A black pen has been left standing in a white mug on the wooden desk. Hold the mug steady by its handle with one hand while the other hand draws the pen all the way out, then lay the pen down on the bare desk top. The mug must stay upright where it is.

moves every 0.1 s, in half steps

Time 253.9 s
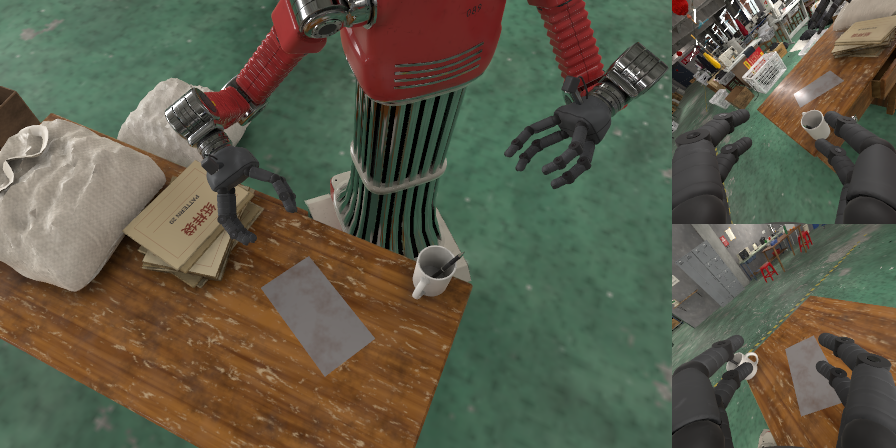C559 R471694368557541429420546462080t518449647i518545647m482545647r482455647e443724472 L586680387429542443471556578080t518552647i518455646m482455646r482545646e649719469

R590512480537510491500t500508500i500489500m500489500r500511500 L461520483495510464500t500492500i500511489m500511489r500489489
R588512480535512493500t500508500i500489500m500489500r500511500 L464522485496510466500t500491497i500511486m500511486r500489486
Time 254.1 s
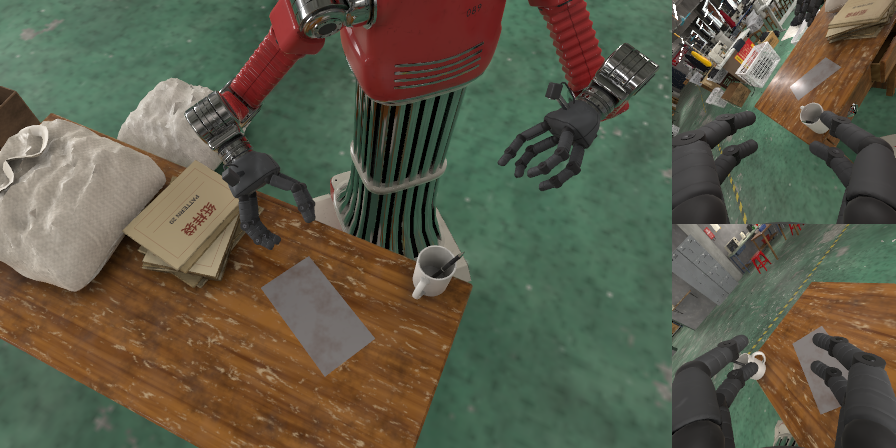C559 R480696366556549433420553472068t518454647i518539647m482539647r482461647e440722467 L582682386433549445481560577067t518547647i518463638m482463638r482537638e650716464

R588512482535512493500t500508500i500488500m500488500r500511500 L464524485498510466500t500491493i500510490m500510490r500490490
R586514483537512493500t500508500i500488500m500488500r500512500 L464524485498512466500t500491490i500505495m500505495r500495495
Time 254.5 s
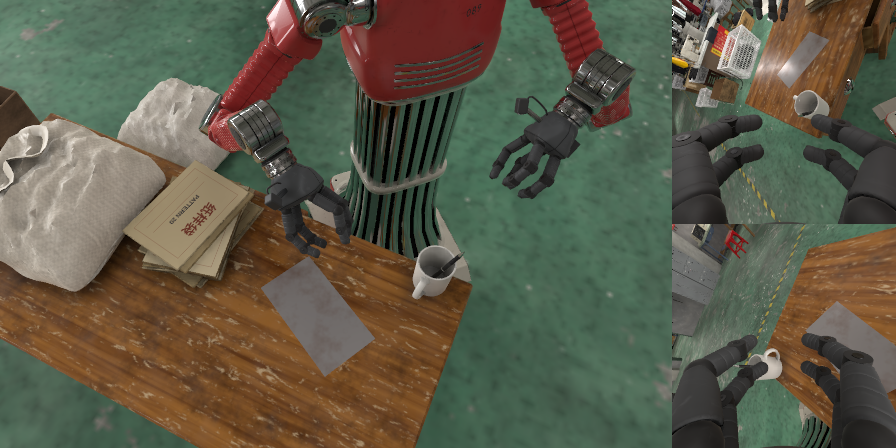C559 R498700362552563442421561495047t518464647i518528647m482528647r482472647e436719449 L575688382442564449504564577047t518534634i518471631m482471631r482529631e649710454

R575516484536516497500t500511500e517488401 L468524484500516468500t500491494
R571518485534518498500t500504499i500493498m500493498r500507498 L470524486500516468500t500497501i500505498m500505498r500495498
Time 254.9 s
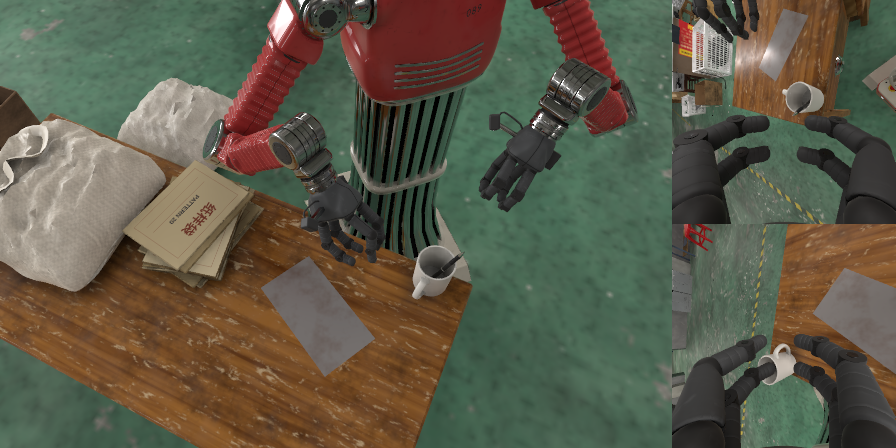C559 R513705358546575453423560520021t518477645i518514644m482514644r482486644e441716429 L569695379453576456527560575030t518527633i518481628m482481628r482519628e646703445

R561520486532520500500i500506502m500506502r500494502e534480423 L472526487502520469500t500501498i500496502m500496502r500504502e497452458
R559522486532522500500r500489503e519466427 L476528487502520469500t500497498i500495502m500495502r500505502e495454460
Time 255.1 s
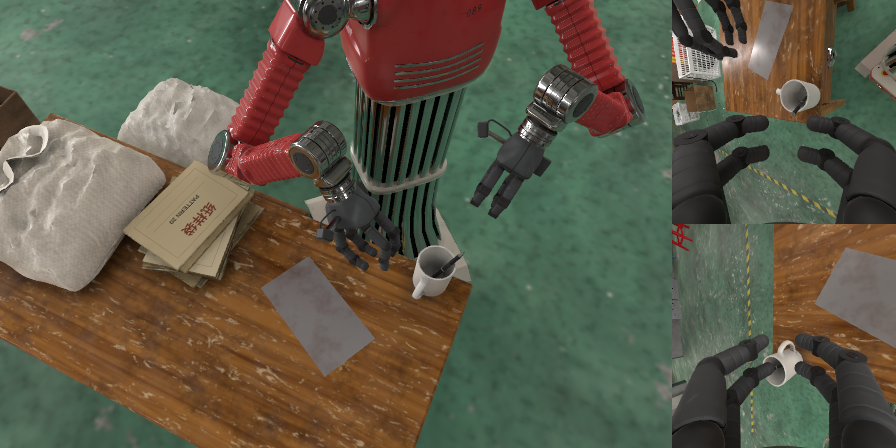C559 R519707357543581459425557533030t518476647i518522646m482522646r482478646e445715421 L566698378459582459539556573037t518529631i518476630m482476630r482524630e645699440

R551522487533522502500i500505501m500505501e511458432 L476528487504520469500t500496499i500497501m500497501r500503501e493452461
R545524490533522502500e516460437 L476530489504520471500e493446461
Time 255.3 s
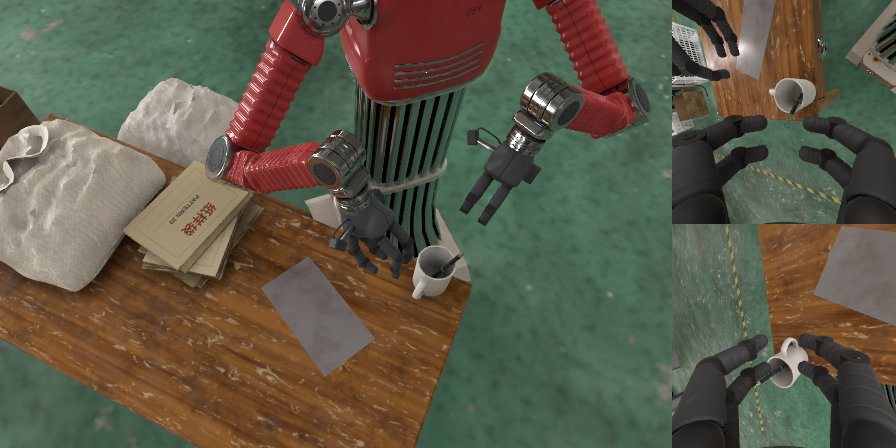C559 R524710355539586466427551546033t518475647i518525647m482525647r482476647e446710413 L564702376466586463551550570034t518526630i518475630m482475630r482525630e644694436

R539524491531522502500e517464445 L480530488504520471500e495440462
R533526490531524504500e518466451 L485530490507522473500e489444463
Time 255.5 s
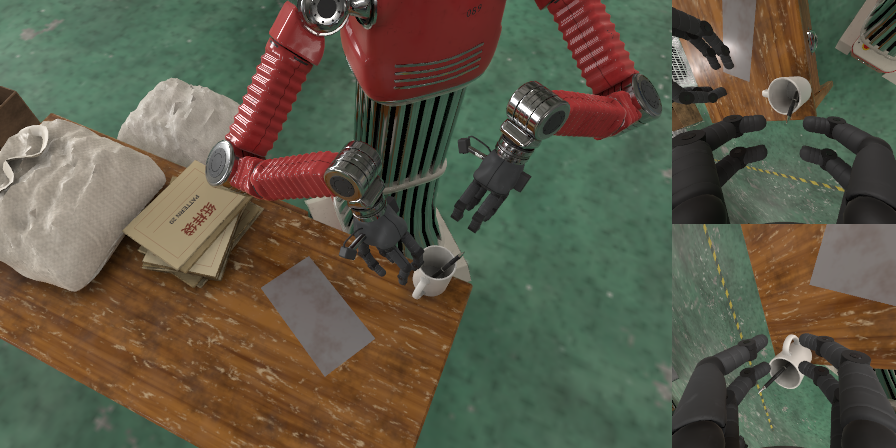C559 R528713354535589473431545557034t518475647i518525647m482525647r482475647e448706407 L562706375472590467561543567035t518526630i518474631m482474631r482526631e644687432

R527524490529522504500e519470457 L487526490507522475500e480454468
R519522493525520505500e518478467 L489524491507518477500e480460472
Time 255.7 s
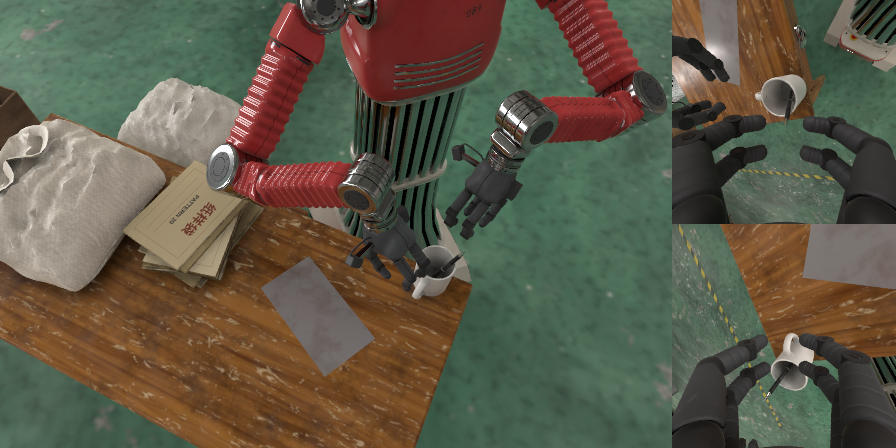C559 R531716353532593479435537567034t518475647i518525647m482525647r482475647e450703402 L561709374478593472569536563035t518526630i518474631m482474631r482526631e642682429

R514518498519516504500e513484478 L491520495506514481500e483464478
R508512499513512504500e508488485 L496512497504510487500e490472485
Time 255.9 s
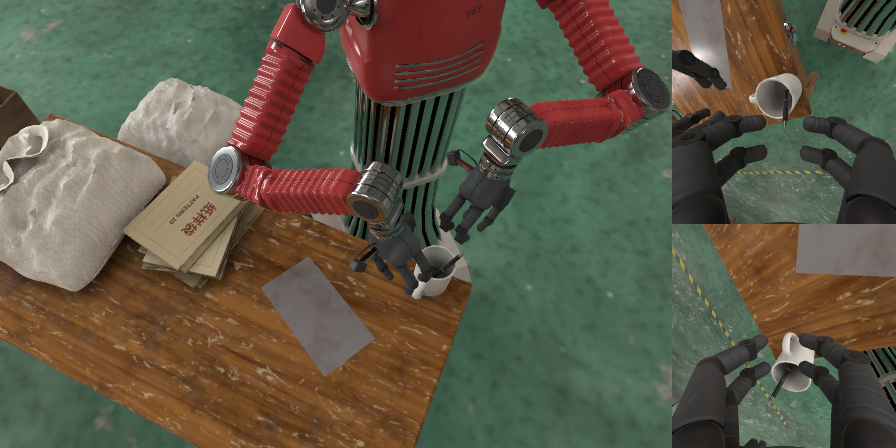C559 R532719353529594484439532572034t518475647i518525647m482525647r482475647e452701400 L561711373483595474574530560035t518526630i518474631m482474631r482526631e640678426

R502504500506506501500 L498504500503506494500e495486493
R500500500502502500500
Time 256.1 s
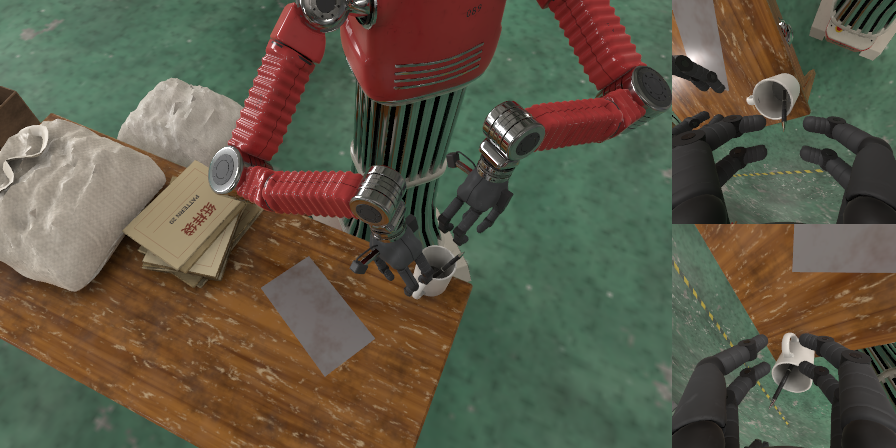C559 R532719353528595485440530574034t518475647i518525647m482525647r482475647e452700399 L561711373484596476576528559035t518526630i518474631m482474631r482526631e639677425

hold
hold
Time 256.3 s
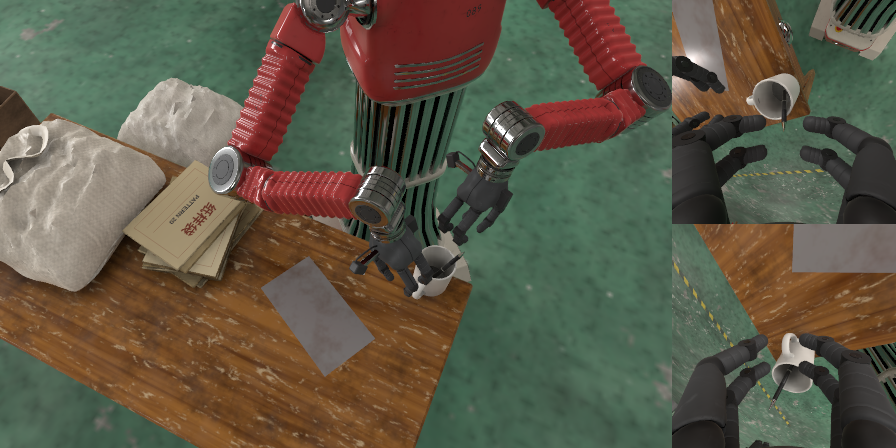C559 R532719353528595485440530574034t518475647i518525647m482525647r482475647e452700399 L561711373484596476576528559035t518526630i518474631m482474631r482526631e639676425

R500496502
hold
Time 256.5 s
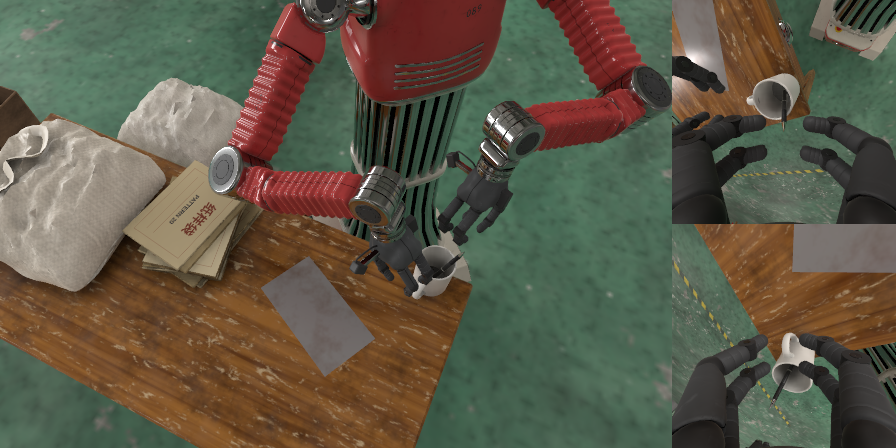C559 R532719353528595485440530574034t518475647i518525647m482525647r482475647e452700399 L561711373484596476576528559035t518526630i518474631m482474631r482526631e639676425

R500494502 L498496502
hold
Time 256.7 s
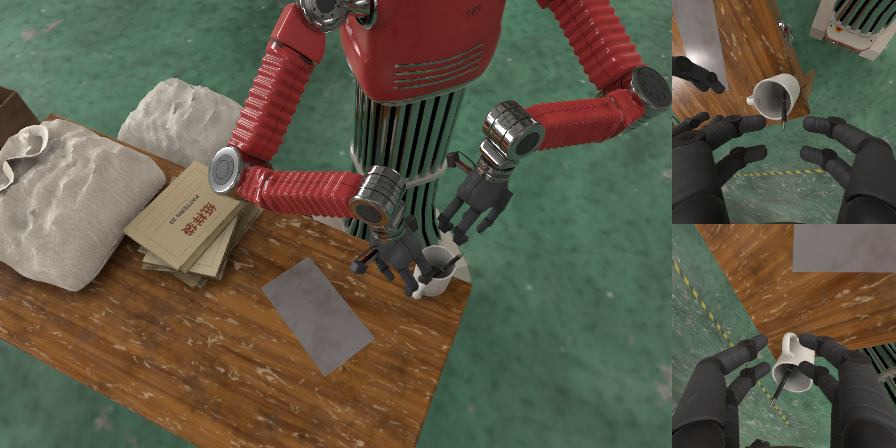C559 R532719353528595485440530574034t518475647i518525647m482525647r482475647e453700399 L560711373484596476576528559035t518526630i518474631m482474631r482526631e639676425

hold
R498496502
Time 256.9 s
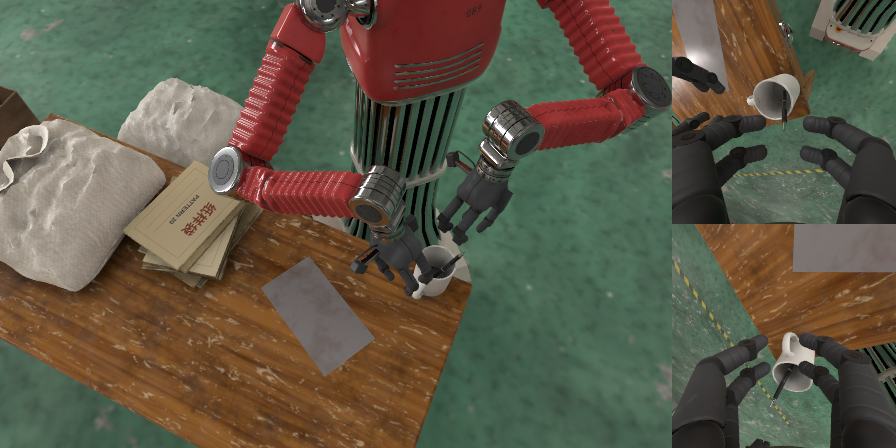C559 R532719353528595485440530574034t518475647i518525647m482525647r482475647e453700399 L560711373484596476576528559035t518526630i518474631m482474631r482526631e639676425

hold
hold
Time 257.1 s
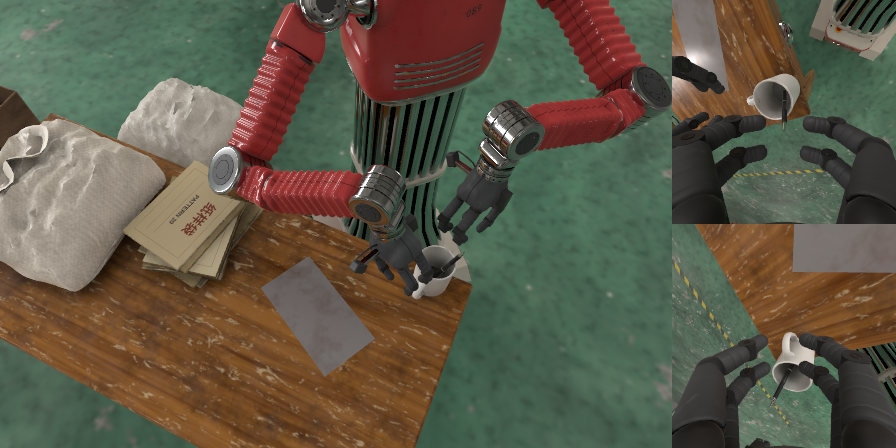C559 R532719353528595485440530574034t518475647i518525647m482525647r482475647e452700399 L560711373484596476576528559035t518526630i518474631m482474631r482526631e639676425

R504516499 L496508501498500500500t500496500i500503500m500503500r500497500
R510534497 L494520497t500494500i500505500m500505500r500495500
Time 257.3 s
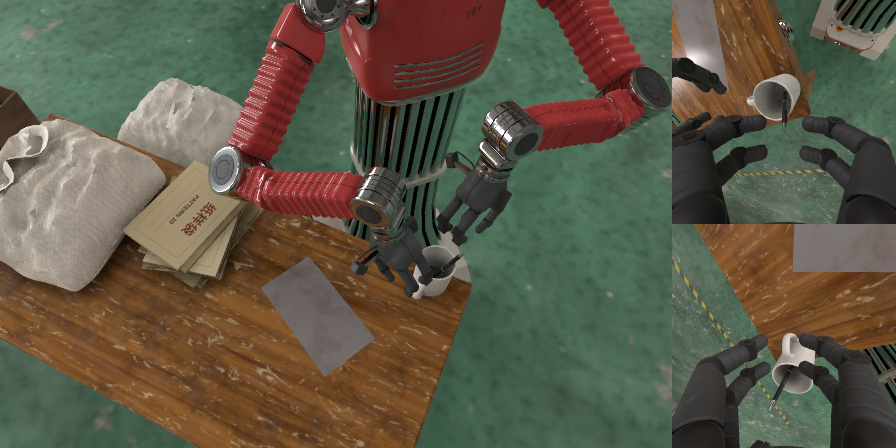C559 R533721353528595485440530574034t518475647i518525647m482525647r482475647e452701399 L560713373484596475576528559032t518524630i518476631m482476631r482524631e639677425

R512548496 L493534495498500498500i500505500m500505500r500495500
R512550496 L493538493i500504500m500504500r500496500
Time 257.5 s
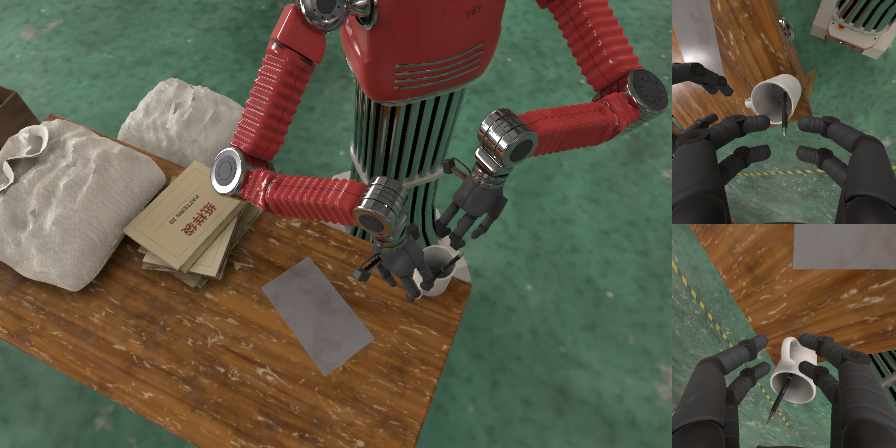C559 R534727352528595485440530574034t518475647i518525647m482525647r482475647e453702400 L559717372485595475576528559025t518520630i518479631m482479631r482521631e639678425

R512550496 L491544493t500499500i500503500m500503500r500497500
R511542494t500502500i500498500m500498500r500502500 L491542491t500502500i500503499m500503499r500497499
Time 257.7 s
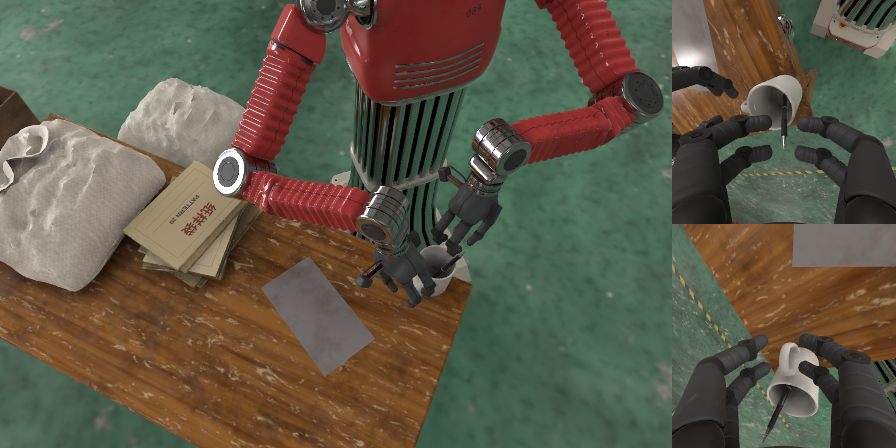C559 R535732351528595485440530574034t518475647i518525647m482525647r482475647e454704401 L558722371485596475576528559023t518520630i518480630m482480630r482520630e638680426

R510532497t500506500i500495500m500495500r500505500 L495538491t500499499i500506498m500506498r500494498
R506520499i500495500m500495500 L495530493t500499500i500500501m500500501r500500501
